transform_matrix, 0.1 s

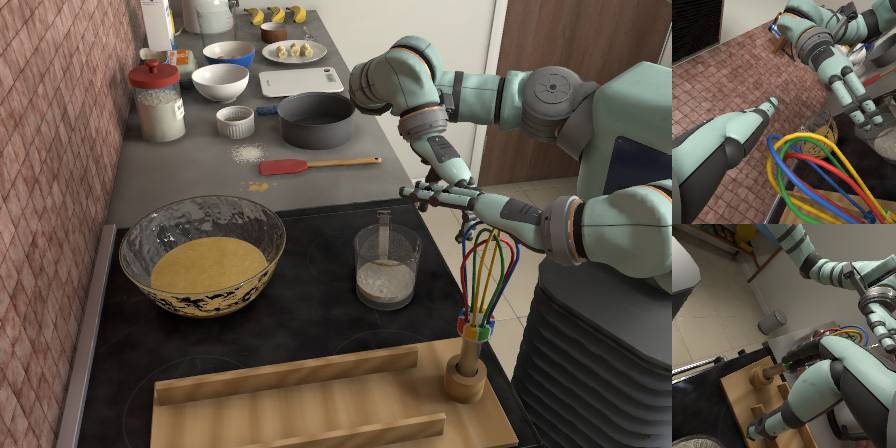R 415 -154 194, 11 5 -99, 10 99 6, 74, tips 13 -4 104, 18 83 106, 3 82 105. L 502 -51 247, 15 -45 -88, -28 84 -47, 26, tips 46 -87 62, 23 -122 80, 3 -130 85. Base. Camera 927 267 657, -50 -64 -59, -79 61 0
right matrix: -0.988 0.098 0.115 0.415 0.105 0.993 0.051 -0.154 -0.109 0.062 -0.992 0.194; gripper: 0.074; thumb: 0.013 -0.004 0.104; index: 0.018 0.083 0.106; middle: 0.003 0.082 0.105
left matrix: -0.949 -0.277 0.149 0.502 -0.314 0.835 -0.451 -0.051 0.000 -0.475 -0.880 0.247; gripper: 0.026; thumb: 0.046 -0.087 0.062; index: 0.023 -0.122 0.080; middle: 0.003 -0.130 0.085
base: 0.000 0.000 0.000

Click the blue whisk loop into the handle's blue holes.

right matrix: -0.988 0.098 0.115 0.415 0.105 0.993 0.050 -0.153 -0.110 0.062 -0.992 0.194; middle: 0.003 0.083 0.105
left matrix: -0.952 -0.273 0.143 0.502 -0.308 0.838 -0.451 -0.051 0.003 -0.473 -0.881 0.235; index: 0.022 -0.122 0.081; middle: 0.003 -0.131 0.084
